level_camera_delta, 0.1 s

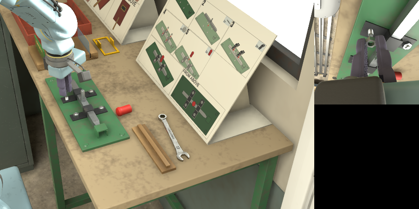R -226 703 997, 1 100 1, 49 -1 87, 12. Camera 1667, 1 60 80, 100 -2 0

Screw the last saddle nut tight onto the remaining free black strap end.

R500501500500499500488
